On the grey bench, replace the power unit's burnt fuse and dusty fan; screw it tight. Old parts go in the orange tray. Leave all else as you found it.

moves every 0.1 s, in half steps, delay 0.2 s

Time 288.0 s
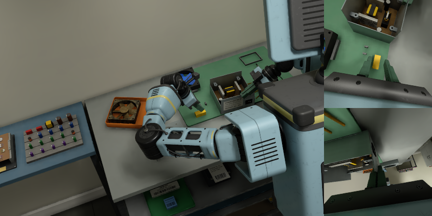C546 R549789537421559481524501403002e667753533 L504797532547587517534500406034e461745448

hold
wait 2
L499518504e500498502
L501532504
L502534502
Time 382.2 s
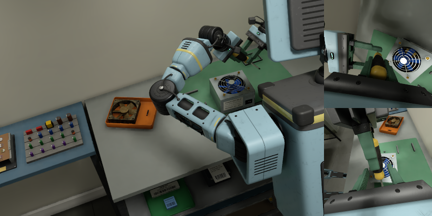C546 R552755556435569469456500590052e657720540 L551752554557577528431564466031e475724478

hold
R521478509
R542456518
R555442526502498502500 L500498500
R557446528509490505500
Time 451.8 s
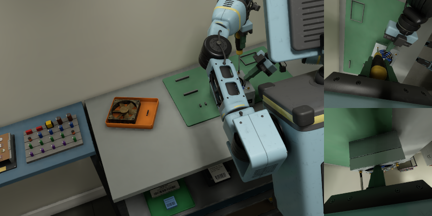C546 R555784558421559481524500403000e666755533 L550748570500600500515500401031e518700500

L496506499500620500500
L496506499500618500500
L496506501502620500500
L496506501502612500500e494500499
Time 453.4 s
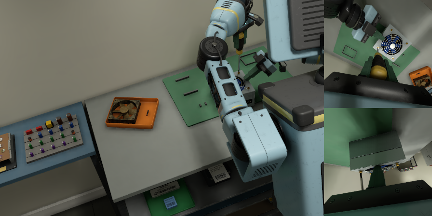C546 R555784558421559481524500403000e666755533 L549747569500600500428500430031e517701500

L499500506500382500500
L499500506500382500500
L497502506498382500500
L497500504498382500500e508488499
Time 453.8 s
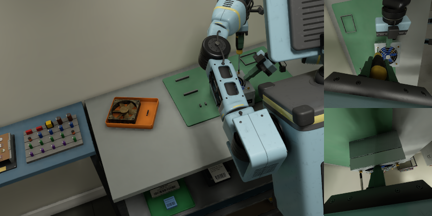C546 R555784558421559481524500403000e666755533 L550747570500600500508500400031e518700500

L497500504500384500500
L497500504500382500500
L495500503500382500500
L495500503498384500500
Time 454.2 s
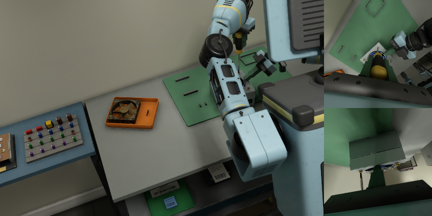C546 R555784558421559481524500403000e666755533 L549747571500600500583500444031e520698500

L496500501498382500500
L496500499498382500500
L494500499500382500500
L496502499500382500500
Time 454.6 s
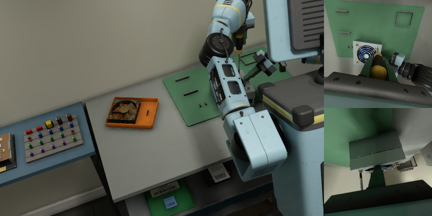C546 R555784558421559481524500403000e666755533 L548747571500600500592500538031e520697500

Re498502498 L496502497498382500500e503484494
L498500498498384500500
L500498498500382500500
L501502496498390500500
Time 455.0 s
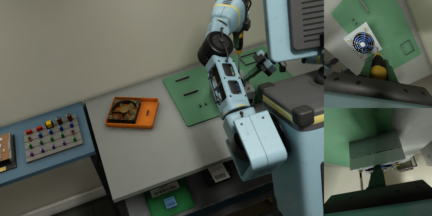C546 R555784558421559481524500403000e666755533 L548747570500600500539500592031e520695499

L498506498498432500500
L500510502498484500500
L499508504500546500500
L499506506500594500500
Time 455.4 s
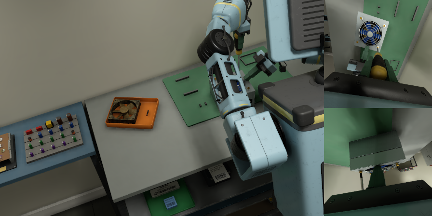C546 R555784558421559481524500403000e666755533 L548748570500600500467500594031e520692498

L499506506500614500500
L501506506500618500500
L501506506500618500500
L501506504502620500500
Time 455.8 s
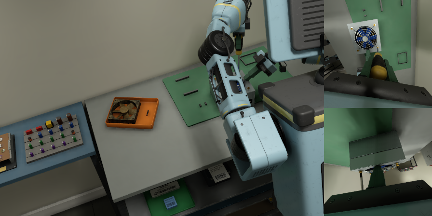C546 R555784558421559481524500403000e666755533 L548748570500600500533500595031e520696499

L501506504502622500500
L501506504500622500500
L501506504500620500500
L502506502500620500500e500506502
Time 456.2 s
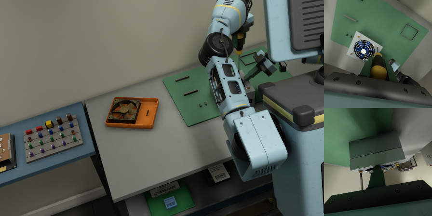C546 R555784558421559481524500403000e666755533 L548748571500600500589500545031e520697500

L502506500500620500500
L502506500502620500500
L500506500500620500500
L500506500500620500500
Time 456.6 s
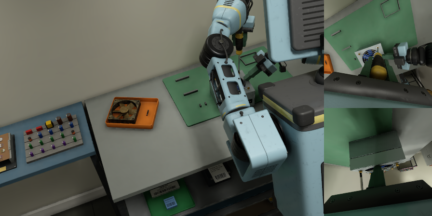C546 R555784558421559481524500403000e666755533 L549748571500600500591500459031e520699500

L500506498502620500500
L498506498502620500500
L498506500500620500500
L498506500500620500500e494502497
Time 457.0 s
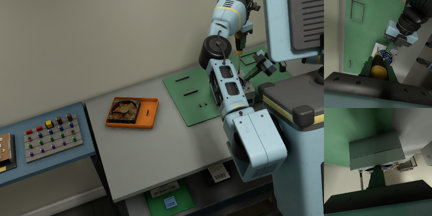C546 R555784558421559481524500403000e666755533 L550748570500600500515500401031e518701500

L496506499502620500500
L496506499502620500500
L496506501500620500500
L496506501500612500500
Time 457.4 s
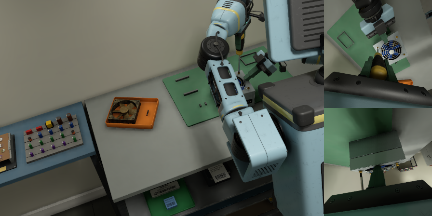C546 R555784558421559481524500403000e666755533 L549748569500600500433500425031e517701500

L498506502500570500500
L498506502500526500500
hold
hold
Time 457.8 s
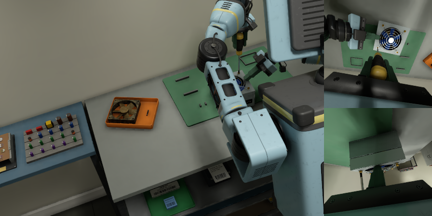C546 R555784558421559481524500403000e666755533 L549748569500600500402500479031e516702500

L500500502
L500496502500494500500
L502496502500454500500
L504496503500408500500
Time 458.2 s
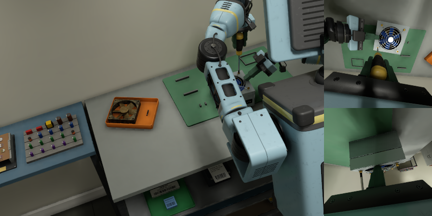C546 R555784558421559481524500403000e666755533 L549748569500600500402500479031e516702500

L504498503500388500500
L501500504500382500500
L501502504498382500500
L501500506498382500500e512490500
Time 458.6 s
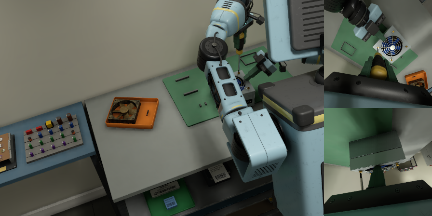C546 R555784558421559481524500403000e666755533 L549747569500600500436500423031e517701500

L499500506500382500500
L499500506500382500500
L499502506498382500500
L497500506498382500500
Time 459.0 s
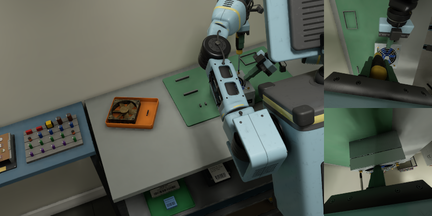C546 R555784558421559481524500403000e666755533 L550747570500600500519500402031e518700500

L497500504500384500500
L495500503500382500500
L495500503500382500500e504488499
L495500503498384500500
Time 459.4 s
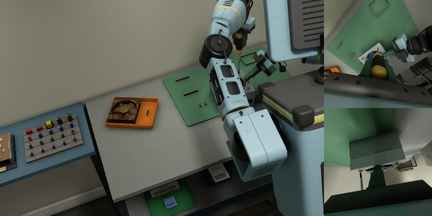C546 R555784558421559481524500403000e666755533 L549747571500600500588500453031e520699500

L496500501498382500500
L496502499498382500500
L494500499500382500500
L496500499500382500500
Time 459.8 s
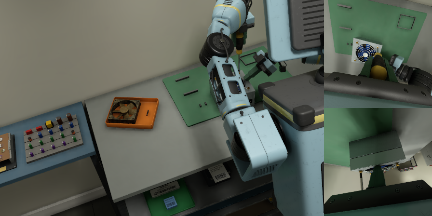C546 R555784558421559481524500403000e666755533 L548747571500600500587500548031e520697500

L496500497498384500500
Re498502502 L499502496498384500500e505484495
L500500498498382500500
L500500498498390500500
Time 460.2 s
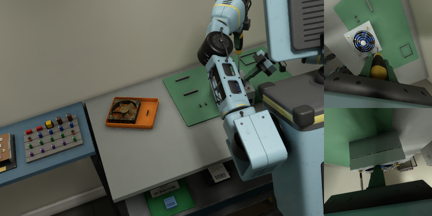C546 R555784558421559481524500403000e666755533 L547747570500600500518500598031e519694499

L500504500500430500500
L498510500500482500500
L499508504500540500500
L499506506500582500500
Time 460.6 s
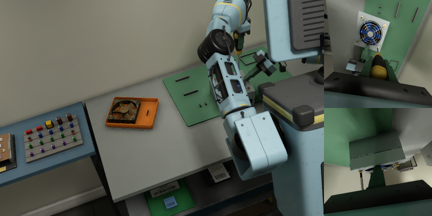C546 R555784558421559481524500403000e666755533 L548748570500600500467500594031e520693498

L499506506500602500500
L499506506502606500500
L501506504502606500500
L501506506500608500500
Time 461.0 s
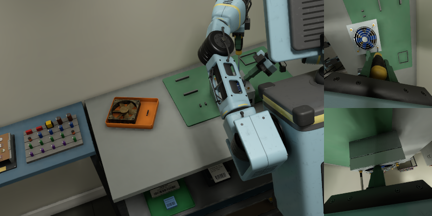C546 R555784558421559481524500403000e666755533 L548748570500600500525500597031e520695499

L501506506500606500500
L501506504500606500500
L502506502502606500500
L502506502502606500500
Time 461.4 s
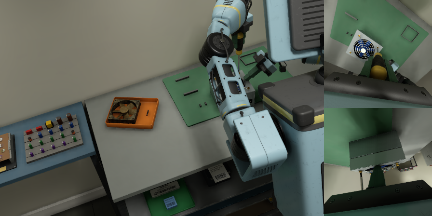C546 R555784558421559481524500403000e666755533 L548748571500600500586500551031e520697500

L502506502500608500500
L502506502500600500500
L502506502500564500500e500500498
hold
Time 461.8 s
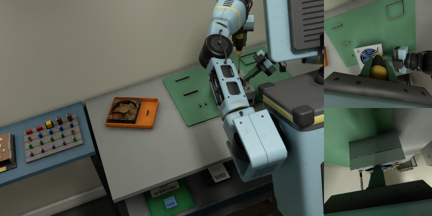C546 R555784558421559481524500403000e666755533 L549748571500600500594500467031e520699500

hold
hold
L500506502500548500500
L502506500502594500500
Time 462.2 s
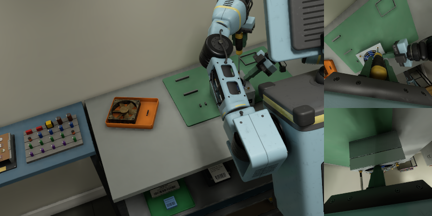C546 R555784558421559481524500403000e666754533 L549748571500600500591500458031e520699500

L502506500502610500500
L500506500500612500500
L500506500500612500500
L498506498502612500500
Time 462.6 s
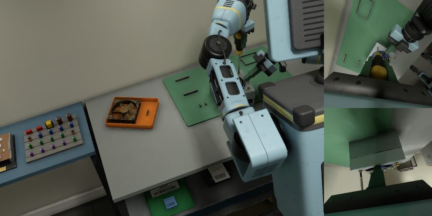C546 R555784558421559481524500403000e666754533 L550748570500600500548500412031e519700500

L498506498502614500500
L496506499500604500500
L498506502500566500500
hold
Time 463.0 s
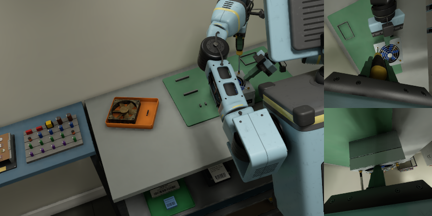C546 R555784558421559481524500403000e666754533 L550748569500600500467500405031e517701500

hold
L500506502500502500500
hold
hold
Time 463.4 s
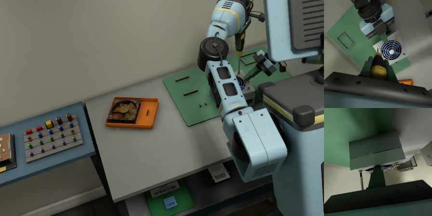C546 R555784558421559481524500403000e666754533 L550748569500600500450500413031e517702500

L497500504
L497496504500494500500
L499494504500454500500
L501496504500412500500
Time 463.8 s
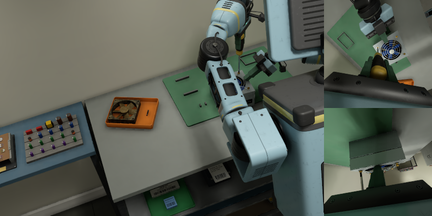C546 R555784558421559481524500403000e666754533 L549748569500600500450500413031e517702500

L501500504500394500500e506486499
L499500506500392500500
L499498506500390500500
L499498506500392500500
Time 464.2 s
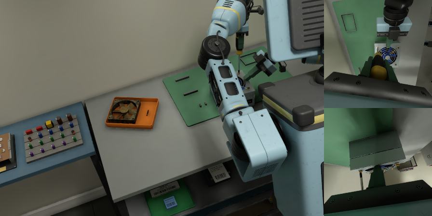C546 R555784558421559481524500403000e666754533 L550748570500600500512500401031e518700500

L497502504498392500500
L497502504498390500500
L495500503500390500500
L495500503500392500500
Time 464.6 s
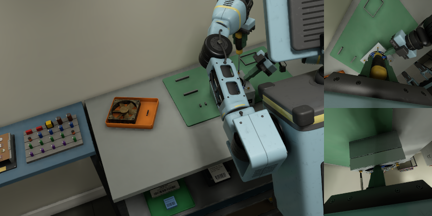C546 R555784558421559481524500403000e666755533 L549747571500600500586500450031e520699500

L496500501498390500500
L496502501498390500500
L496500501500390500500
L496500499500392500500
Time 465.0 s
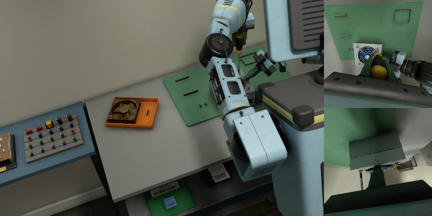C546 R555784558421559481524500403000e666755533 L548747571500600500596500529031e520698500

L496500497498390500500e501484496
L498502498498398500500
L498506500500436500500
L500512502500486500500
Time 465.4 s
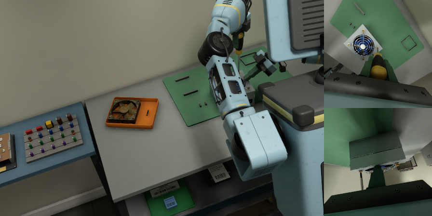C546 R555784558422559481524501403000e666754533 L548747571500600500545500589031e520695499

L499508504500544500500
L501506504500588500500
L501506504500606500500
L501506504500612500500
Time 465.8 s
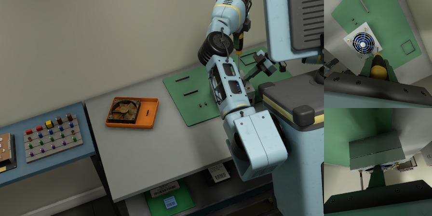C546 R555784558421559481524500403000e666754533 L548748571500600500557500582031e520696499

L501506504500614500500
L504506503500612500500
L504506503502612500500
L502506500502606500500
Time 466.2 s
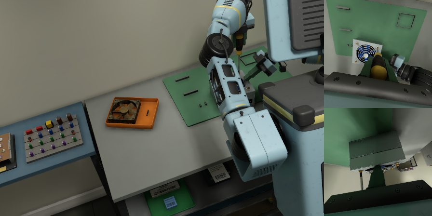C546 R555784558421559481524500403000e666754533 L549748571500600500599500514031e520698500

L500506502500568500500
hold
hold
hold
